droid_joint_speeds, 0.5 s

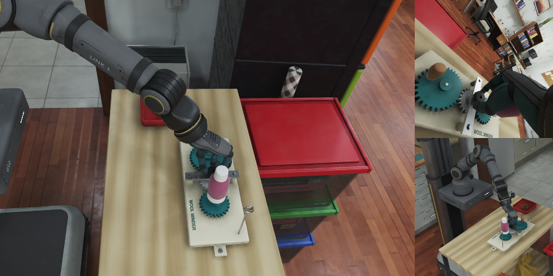R joints -15 45 -44 77 37 31 -20, 632 -155 60, -1 -14 -99, 96 -29 3, 11, tips 12 23 104, 13 54 105, 6 38 53. Torso joints 485. Base. Camera 501 -580 673, 16 64 -76, 99 -13 10

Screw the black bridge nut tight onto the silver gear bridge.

[0.78, -0.21, 0.95, 0.01, 0.35, -0.02, -1.55, 0.82, -0.003, -0.025, 0.004, -0.003, 0.026, 0.005, 0.000, 0.000, 0.000, 0.000, 0.000, 0.000, 0.000]
